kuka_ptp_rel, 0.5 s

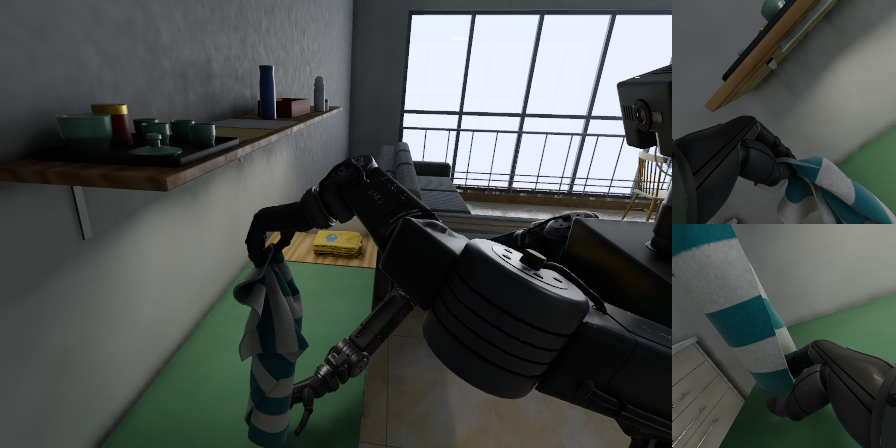R joints 58 29 -98 64 58 13 87, 613 -30 842, 6 90 -42, 100 -7 0, 26, tips 12 20 105, 18 59 105, 3 58 105, -10 59 102, -23 61 92. L joints 112 14 -94 84 54 -78 78, 642 -7 1237, 37 3 -93, -93 -6 -37, 0, tips 11 -30 105, 18 -42 105, 2 -43 107, -10 -39 103, -23 -40 92. Torso joints 765. Base. Camera 452 521 1500, 12 -93 -35, -99 -14 2

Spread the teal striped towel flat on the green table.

R: PTP_REL {A1 0.22, A2 -0.32, A3 -0.32, A4 -0.46, A5 -0.04, A6 0.17, A7 0.36}
R: GRIP(14.6)
R: SET_thumb({thumb_x -0.4, thumb_y 5.2, thumb_z 0.6})
R: SET_index({index_x 0.0, index_y -5.9, index_z 0.0})
R: SET_middle({middle_x 0.0, middle_y -4.0, middle_z -0.1})
R: SET_ring({ring_x 0.0, ring_y -5.0, ring_z 0.0})
R: SET_little({little_x -0.1, little_y -5.2, little_z 0.0})
L: GRIP(0.0)
